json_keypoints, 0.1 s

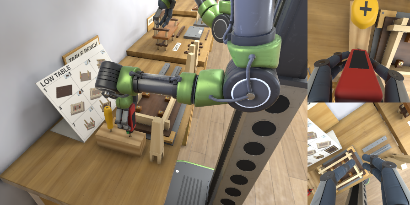R 357 -349 1120, 29 -11 -95, -43 -90 -3, 16, tips 0 -17 146, 12 17 147, -12 16 147. L 317 149 910, -1 0 -100, 1 -100 0, 36, tips 0 26 144, 12 -27 146, -12 -27 146. Base. Camera 56 622 1413, 26 -75 -61, -95 -33 0
{"right": {"points": [321.5, -336.3, 1234.2, 364.5, -332.9, 1120.8, 349.0, -365.4, 1119.6], "thumb": [0.0, -17.0, 145.8], "index": [11.5, 16.5, 147.2], "middle": [-11.5, 15.7, 146.6]}, "left": {"points": [318.3, 148.5, 1030.4, 317.0, 120.7, 910.4, 316.5, 176.6, 910.4], "thumb": [0.0, 25.9, 144.3], "index": [11.5, -27.1, 146.3], "middle": [-11.5, -27.1, 146.2]}, "base": [0.0, 0.0, 0.000]}

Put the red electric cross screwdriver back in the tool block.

{"right": {"points": [321.6, -336.4, 1234.1, 364.5, -333.1, 1120.6, 349.1, -365.3, 1119.5], "thumb": [0.0, -17.1, 145.8], "index": [11.5, 16.2, 147.1], "middle": [-11.5, 16.0, 146.7]}, "left": {"points": [318.3, 148.6, 1031.2, 316.9, 127.4, 911.3, 316.5, 169.2, 911.2], "thumb": [0.0, 19.9, 143.3], "index": [11.5, -21.1, 145.3], "middle": [-11.5, -21.1, 145.2]}}
